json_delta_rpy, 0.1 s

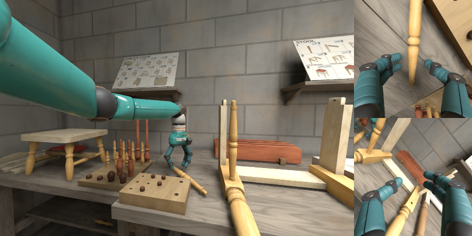R 560 -139 902, 77 62 -14, 50 -45 74, 42, tips 0 -30 146, 12 29 146, -12 29 147. L 629 358 726, -1 0 -100, -91 42 1, 46, tips 0 32 146, 12 -31 146, -12 -31 147. Base. Head 34 3. Camera 168 51 956, 83 56 -5, 56 -83 0

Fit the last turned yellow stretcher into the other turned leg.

{"left": {"position": {"x": -0.1, "y": 0.1, "z": -6.0}}}
